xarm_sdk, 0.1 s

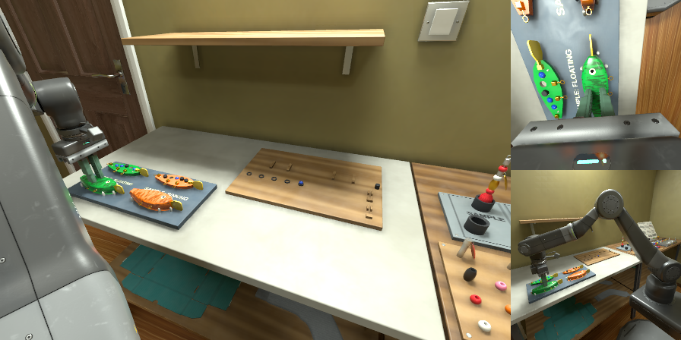R 432 525 56, 0 0 -100, -100 1 0, 13. Base. Camera 67 -121 421, 78 34 -53, 38 -93 -3
arm.set_servo_cartesian([431.8, 525.1, 55.6, -179.8, 0.2, -90.6])
arm.set_gripper_position(99)
base.move(0.0, 0.0, 0.0)

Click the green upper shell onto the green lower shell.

arm.set_servo_cartesian([430.9, 524.6, 50.3, -180.3, 0.0, -90.6])
